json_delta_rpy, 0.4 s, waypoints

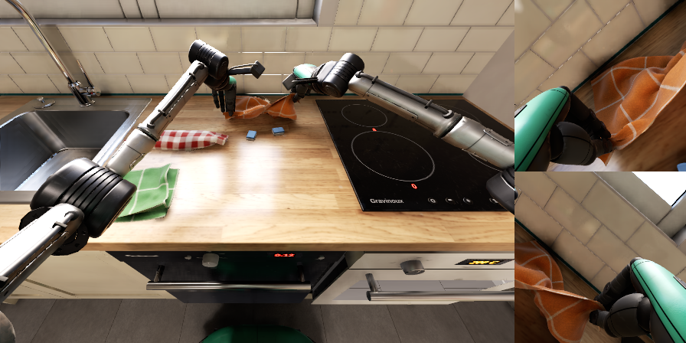R 725 -114 243, 44 11 -89, 87 20 46, 0, tips 13 40 125, 20 48 125, 3 47 125, -13 47 121, -28 49 109. L 714 83 204, 11 1 -99, -99 4 -11, 0, tips 14 -38 126, 18 -51 126, 3 -48 126, -13 -47 122, -28 -49 110. Base. Head 0 39. Camera 145 0 523, 68 0 -73, 0 -100 0

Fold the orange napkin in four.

{"right": {"position": {"x": 1.7, "y": -9.3, "z": 27.0}, "rotation": {"roll": -0.9, "pitch": 3.7, "yaw": -4.0}, "thumb": {"thumb_x": 5.0, "thumb_y": 26.1, "thumb_z": -11.3}, "index": {"index_x": -0.2, "index_y": -12.2, "index_z": -5.6}, "middle": {"middle_x": 1.1, "middle_y": -6.1, "middle_z": -3.3}, "ring": {"ring_x": 0.0, "ring_y": -0.1, "ring_z": 0.0}, "little": {"little_x": 0.2, "little_y": 0.7, "little_z": -0.1}}, "left": {"position": {"x": 7.4, "y": 5.3, "z": 42.5}, "rotation": {"roll": -0.4, "pitch": -6.0, "yaw": -1.9}, "thumb": {"thumb_x": 4.0, "thumb_y": -27.9, "thumb_z": -11.7}, "index": {"index_x": 0.9, "index_y": 14.0, "index_z": -5.8}, "middle": {"middle_x": 1.5, "middle_y": 7.9, "middle_z": -4.0}, "ring": {"ring_x": 0.0, "ring_y": -0.5, "ring_z": 0.0}, "little": {"little_x": 0.2, "little_y": -0.8, "little_z": 0.0}}, "base": {"forward": 0.1, "left": -0.1, "turn_left": 0.0}, "head": {"pan": 0.1, "tilt": 0.1}}
